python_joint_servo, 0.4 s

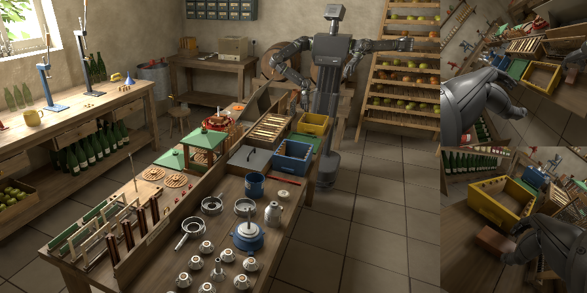R joints 72 32 -119 111 14 -57 114, 444 -44 60, -1 21 -98, 100 7 0, 45, tips 13 11 105, 20 68 105, 5 68 105, -8 34 55, -18 33 50. L joints 118 70 -110 134 77 -60 44, 438 193 354, 0 0 -100, -90 43 0, 48, tips 13 -9 104, 20 -70 106, 5 -69 105, -8 -34 55, -17 -33 50. Torso joints 838. Base. Camera 2617 362 907, -78 -41 -47, -46 89 -2
right.servo_j([1.260, 0.554, -2.074, 1.931, 0.245, -0.997, 1.996])
right.gripper.move(0.045)
right.move_thumb(0.013, 0.011, 0.105)
right.move_index(0.020, 0.068, 0.105)
right.move_middle(0.005, 0.068, 0.105)
right.move_ring(-0.008, 0.034, 0.055)
right.move_little(-0.018, 0.033, 0.050)
left.servo_j([2.067, 1.215, -1.913, 2.330, 1.349, -1.048, 0.764])
left.gripper.move(0.048)
left.move_thumb(0.013, -0.009, 0.104)
left.move_index(0.020, -0.070, 0.106)
left.move_middle(0.005, -0.069, 0.105)
left.move_ring(-0.008, -0.034, 0.055)
left.move_little(-0.017, -0.033, 0.050)
torso.move(0.838)
base.move(0.000, 0.000, 0.000)

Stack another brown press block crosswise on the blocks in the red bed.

right.servo_j([1.229, 0.542, -2.072, 1.895, 0.223, -0.988, 2.007])
right.gripper.move(0.044)
right.move_thumb(0.013, 0.012, 0.105)
right.move_index(0.020, 0.067, 0.105)
right.move_middle(0.005, 0.067, 0.105)
